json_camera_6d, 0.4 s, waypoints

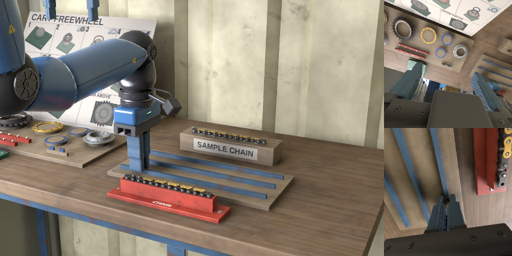R -104 70 1043, 0 95 31, -45 28 -85, 9. L -265 -250 1164, 0 95 31, 95 10 -29, 94. Base. Camera 420, 0 -95 -31
{"right": {"position": [-0.104, 0.070, 1.043], "rotation": [0.892, 0.139, -0.429, -0.451, 0.279, -0.848], "gripper": 0.009}, "left": {"position": [-0.265, -0.250, 1.164], "rotation": [0.301, -0.297, 0.906, 0.954, 0.096, -0.285], "gripper": 0.094}, "base": [0.000, 0.000, 0.000]}

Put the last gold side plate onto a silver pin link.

{"right": {"position": [-0.102, 0.055, 1.019], "rotation": [0.893, 0.138, -0.429, -0.451, 0.280, -0.848], "gripper": 0.007}, "left": {"position": [-0.265, -0.250, 1.164], "rotation": [0.301, -0.298, 0.906, 0.954, 0.096, -0.285], "gripper": 0.094}, "base": [0.000, 0.000, 0.000]}
